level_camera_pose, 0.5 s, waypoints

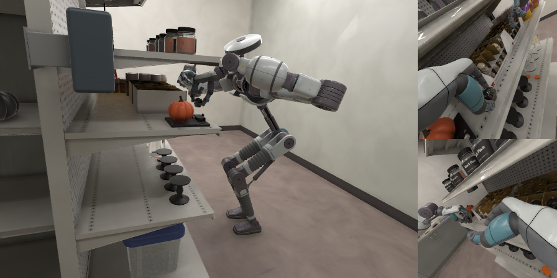R -87 134 1597, 56 44 -70, -76 -7 -65, 60, tips 62 30 150, 30 90 154, 6 130 154. L -43 186 1265, -24 97 -2, 90 22 -38, 22, tips 22 -27 153, 23 -85 155, 9 -54 83. Camera 1217, 2 29 96, 100 -7 0
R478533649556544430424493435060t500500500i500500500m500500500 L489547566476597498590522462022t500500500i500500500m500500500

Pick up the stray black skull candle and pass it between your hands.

R479534648555548432427488433059 L491537596485598514573520435007t501488498i501511498m500499497
